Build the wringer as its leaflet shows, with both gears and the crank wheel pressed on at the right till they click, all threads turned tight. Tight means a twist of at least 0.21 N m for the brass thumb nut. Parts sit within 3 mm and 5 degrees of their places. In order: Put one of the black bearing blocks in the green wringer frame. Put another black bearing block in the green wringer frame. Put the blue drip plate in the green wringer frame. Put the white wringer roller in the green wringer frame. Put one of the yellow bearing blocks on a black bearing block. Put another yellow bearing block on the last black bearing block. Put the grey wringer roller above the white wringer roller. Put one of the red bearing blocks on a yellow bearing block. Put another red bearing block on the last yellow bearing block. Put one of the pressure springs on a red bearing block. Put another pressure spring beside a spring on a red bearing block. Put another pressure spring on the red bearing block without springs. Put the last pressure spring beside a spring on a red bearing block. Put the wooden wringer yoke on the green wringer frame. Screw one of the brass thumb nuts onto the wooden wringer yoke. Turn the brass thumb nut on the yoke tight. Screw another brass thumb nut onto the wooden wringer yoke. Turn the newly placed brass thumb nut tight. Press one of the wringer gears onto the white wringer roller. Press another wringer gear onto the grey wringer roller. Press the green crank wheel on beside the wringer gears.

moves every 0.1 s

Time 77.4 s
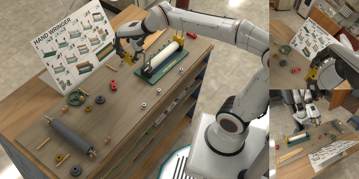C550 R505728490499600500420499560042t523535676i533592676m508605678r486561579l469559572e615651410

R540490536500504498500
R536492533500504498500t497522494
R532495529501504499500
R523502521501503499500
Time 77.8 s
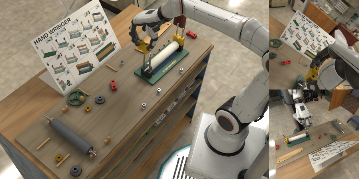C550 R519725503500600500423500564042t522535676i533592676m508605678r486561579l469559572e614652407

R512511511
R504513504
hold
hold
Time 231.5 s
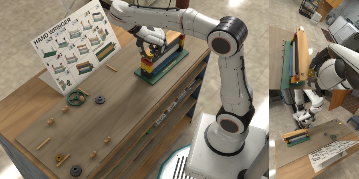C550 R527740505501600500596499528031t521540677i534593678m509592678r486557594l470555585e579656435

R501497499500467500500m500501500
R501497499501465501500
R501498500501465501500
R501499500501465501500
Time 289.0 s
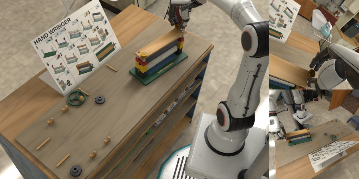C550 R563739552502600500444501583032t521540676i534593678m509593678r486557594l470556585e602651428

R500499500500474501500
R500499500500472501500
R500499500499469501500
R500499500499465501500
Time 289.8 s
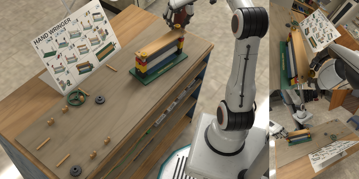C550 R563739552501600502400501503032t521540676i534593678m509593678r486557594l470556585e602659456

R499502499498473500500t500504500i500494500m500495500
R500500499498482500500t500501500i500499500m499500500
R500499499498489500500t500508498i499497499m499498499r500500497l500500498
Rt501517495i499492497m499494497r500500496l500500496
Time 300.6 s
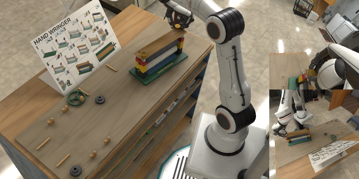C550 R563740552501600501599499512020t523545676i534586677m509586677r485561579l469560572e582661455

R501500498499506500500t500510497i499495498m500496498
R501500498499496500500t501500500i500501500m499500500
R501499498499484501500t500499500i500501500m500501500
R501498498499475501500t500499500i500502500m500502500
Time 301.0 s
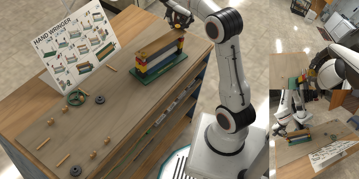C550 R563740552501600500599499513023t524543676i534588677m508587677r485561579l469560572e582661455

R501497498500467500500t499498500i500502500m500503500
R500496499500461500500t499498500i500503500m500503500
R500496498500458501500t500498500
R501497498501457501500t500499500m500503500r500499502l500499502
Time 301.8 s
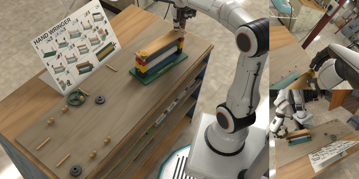C550 R563739552502600499527501596031t522540676i534592678m509592677r486558586l469556578e600651428

R500498499501471502500t499500500m500501500r499500505l501500504
R500498500501474501500r499500503l501500502
R501499500502476501500r500500503l501500502
R501499500501478502500r500499502l500500502
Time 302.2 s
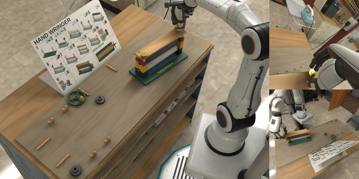C550 R563739552502600499486501599032t521540676i534593678m509593677r486558592l469557582e602651425

R501498500501478502500r500499502
R500498500501478501500l500499501
R500498500501478501500l501499501
R500499500501477501500
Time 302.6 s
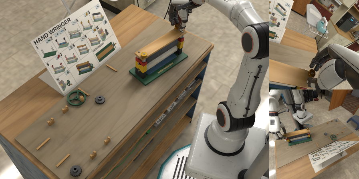C550 R563739552502600499455501589032t521540676i534593678m509593677r486557594l469556584e602651426

R501499501501476501500
R501499501500474501500
R500499501500473501500
R500499501500470501500
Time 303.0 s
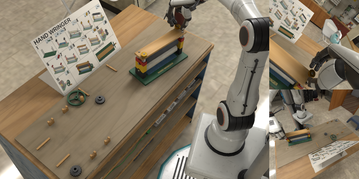C550 R563739552502600500428501569032t521540676i534593678m509593677r486557594l470556584e602652434

R500499500500466501500
R500500500500463501500
R500502501499460501500
R501503501499460501500t500502500i500498500m500498500
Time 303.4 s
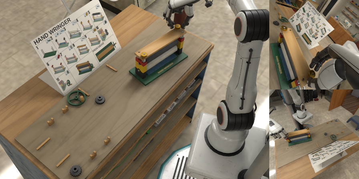C550 R563739552501600501401501515032t521540676i534593678m509593677r486557594l470556584e602656450

R500503501499464500500t500504500i500497500m500496500
R500502500499470500500i500497500
R499501500499479500500t500499500i500496500m500496500
R499500500499487500500m500496500
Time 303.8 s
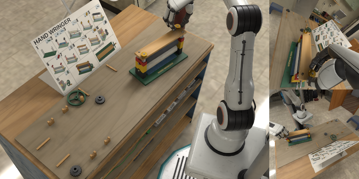C550 R563740552501600501404501471026t522542677i534589678m509589677r486557594l470556584e600663464

R499500500499494500500i500496500
R500500499t500506499i499500500m500499500r500500499
Rt501519495i498495498m500495497r500501496l500500497
Rt503531491i498489496m500489495r500500496l501500496
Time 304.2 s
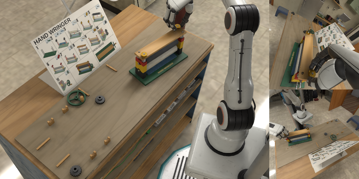C550 R563740552501600500406501466022t521543676i533587677m509586677r486557593l470556584e600664466

R499499499500501500500t504536487i498485495m499485493r500500496l501501496
R499499499500506500500i498485495r500500496l501501496
R499499498500512500500r500500496
R499498498501519500500t503531489i497486495m500486494r500501496l501501497
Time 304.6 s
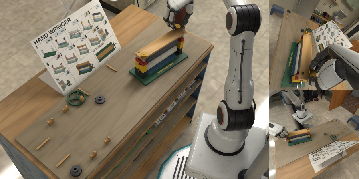C550 R564740552501600499403501475019t521545676i534585677m508585677r486557587l470557578e601663464

R499499499501527501500t503529490i498487496m500487495r500501496l500501497
R499499499501535501500t503527491i498488496m500488495r500501496l500501497
R499499499501539500500t503526492i498490497m500489496r500501496l500501497
R499499498502540500500t503524493i498491497m500490496r500501497l500501497
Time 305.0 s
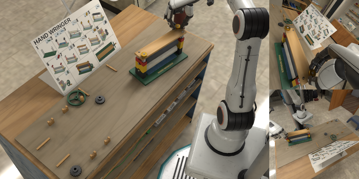C550 R563740552501600498403501524019t521545676i534585677m509586677r486558583l469558575e602656450

R500499498502538500500t503521493i498492497m500491496r500501497
R500499498502534500500t503520494m499492497r499502498
R500499499502531500500t503519495i498493498l500501499
R500499499502529499500t504519494i499492497r499502499
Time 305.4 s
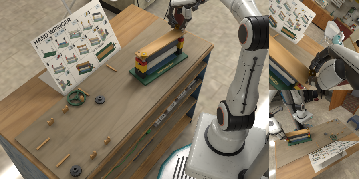C550 R563740552500600498428501570020t521545676i533586677m508586677r486560580l469559572e602652434

R500499499502526499500t504520494i499491497m500490496
R500499499502523499500
R500499498502522499500
R500499498501522499500
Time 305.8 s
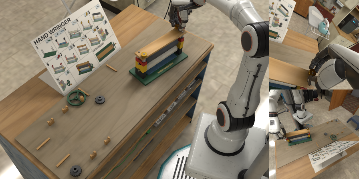C550 R563740552500600499455501589020t522546676i534586677m509586677r485561579l469560572e602651426

R500499499501522499500
R500499499501522499500
R499499498501522499500
R499500499500523499500
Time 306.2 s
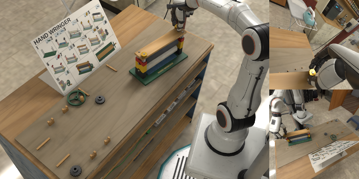C550 R563740552500600500491500600020t522546676i534587677m509587677r485561579l469560572e602651424

R500500499500525499500
R500499499500527499500
R500499499500531499500
R500499499500536499500
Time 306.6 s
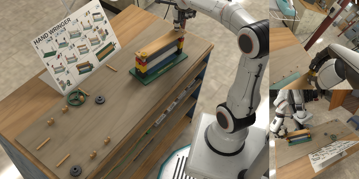C550 R563740552500600500533500594020t522546676i534587677m509586677r485561579l469560572e600651428

R500499499500539499500
R500499499500541499500
R500499499499541499500t501520494i497490497
R500499499499541499500
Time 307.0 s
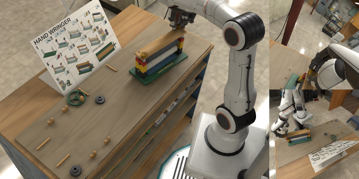C550 R563740552500600501582500558020t523546676i534587677m509586677r485561579l469560572e591654441

R500499499499539499500
R501499498498533499500
R501499498498526500500
R501500498499518500500
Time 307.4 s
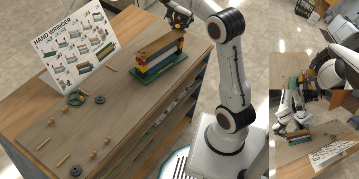C550 R563740552501600501599499514020t523545676i533587678m509586677r485561579l469560572e582661455

R501499498499508500500t500510497i499495498m500496498
R501499498499498500500t500501500i500501500m500500501
R501499498499487500500t500499500m500501500
R501497498500477500500t500499500i500502500m500502500
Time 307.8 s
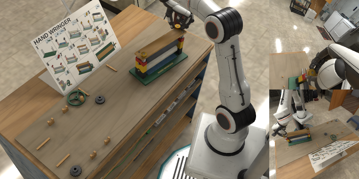C550 R563740552501600500599500511023t524544677i533589678m509587678r485561579l469560572e582661455

R501497498500468500500t499498500i500502500m500502500
R501496498500462500500t499498500i500503500m500503500
R501496499501459501500t499498500m500503500
R500497499501458501500m500503500r500499502l500499502
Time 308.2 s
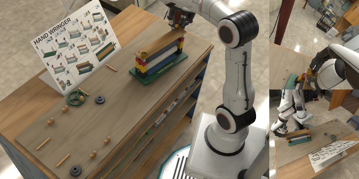C550 R563739552501600499580500560028t523541677i533592678m509590677r485561579l469560572e591654441

R500497498501457501500m500503500r500499505l500499504
R500498498502458501500t499499500r500498505l501498506
R501498499502462501500i500501500r500498509l502497508
R500498499501467502500t499499500r500500506l501498505
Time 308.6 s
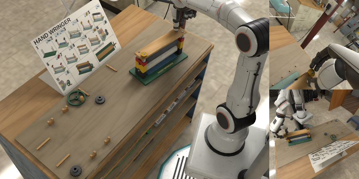C550 R563739552502600499530501596031t522540677i533592678m509593678r486558586l469557578e600651428

R500498499501470502500r500500505l500500504
R500498500502473502500r500500503l500500502
R501499500502476501500r500499504l501499503
R501498500501478501500r500499502
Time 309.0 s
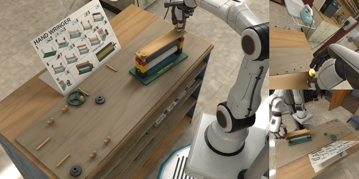C550 R563739552502600499488501599032t522540677i533593678m509593678r486558592l469556583e602651424

R501499500501478501500r500499502
R500499500501478501500
R500499500501478502500
R500498500500478502500
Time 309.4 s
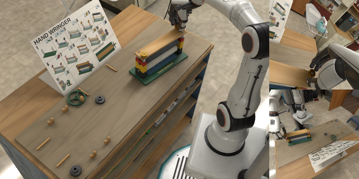C550 R563739552502600500456501590032t522540677i533593678m509593678r486557594l470555584e602651426

R501499500500477501500
R500500501501475501500
R500499501501472501500
R500499500500470501500
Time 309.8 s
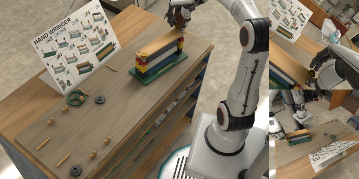C550 R563739552501600500429501571032t522540677i533593678m509593678r486557594l470555584e602652433

R501500500499467501500
R501500501499464501500
R500501501499461500500
R500503500499460500500t499502500i500499500m500499500
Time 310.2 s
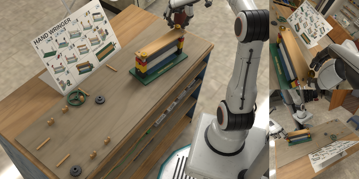C550 R563739552501600501403501526032t522540677i533593678m509593678r486557594l470555584e602656449

R500504500499463500500t499505500i500496500m500496500
R500503500499469501500
R499501499499478500500t500500499i500496500m500496500
R499500500499486500500t500499499i500496500m500496500
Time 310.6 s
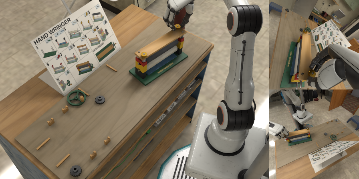C550 R563740552500600501404501471026t521542677i533589678m509589678r486557594l470555584e600663464

R499500499499493500500t500505499i500499500m500499500
Rt501517497i499496499m500496498r500501497l500500498
Rt502529491i498490496m500491495r500500496l501500496
Rt504537486i498485494m499486493r500500496l501501496
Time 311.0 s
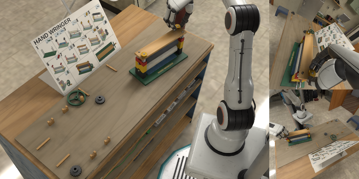C550 R563740552500600501406501465021t521544676i533587677m509587677r486557591l470556582e600664466

Rt504532488i498487495m499487494r500500496l501501496
R498499498500505500500i498487496m499487495r500500496l501501496
R498499498500511500500t503531489r500501496
R499499498500518500500t503530489r500501496l500501497
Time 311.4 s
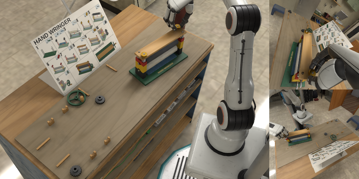C550 R564740553501600500404501473019t521545676i533586677m508586677r486557586l470557578e601663464

R499499498500526500500t503529490i498488496m500489495r500501496l500501497
R499499498501533500500t503527491i498489496m500489496r500501496l500501497
R499499498502539501500t502526492i499490497m500490496r500501496l500501497
R499499498502540501500t502525492m500491496r499501497
